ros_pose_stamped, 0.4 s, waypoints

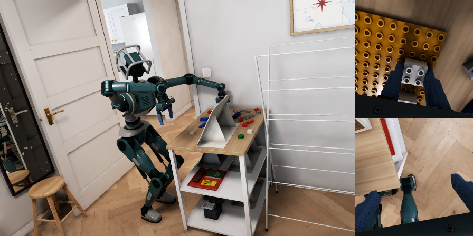R 409 -255 997, 0 0 -100, 0 -100 0, 110. L 507 500 784, 0 0 -100, 100 9 0, 30. Base. Camera 1277 -1537 1531, -49 81 -33, 87 47 -17
right_pose: {position: {x: 0.4091, y: -0.2549, z: 0.9973}, orientation: {x: -1.000, y: 0.001, z: -0.001, w: 0.000}}
right_gripper: {position: 0.1100}
left_pose: {position: {x: 0.5074, y: 0.5004, z: 0.7838}, orientation: {x: 0.674, y: 0.739, z: -0.002, w: 0.001}}
left_gripper: {position: 0.0303}
base: {forward: 0.0000, left: 0.0000, turn_left: 0.000}

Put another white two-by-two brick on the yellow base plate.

right_pose: {position: {x: 0.4093, y: -0.2548, z: 0.9973}, orientation: {x: -1.000, y: 0.001, z: -0.001, w: 0.000}}
left_pose: {position: {x: 0.5074, y: 0.5004, z: 0.7827}, orientation: {x: 0.674, y: 0.739, z: -0.003, w: 0.000}}
left_gripper: {position: 0.0453}
base: {forward: -0.0001, left: -0.0002, turn_left: 0.000}
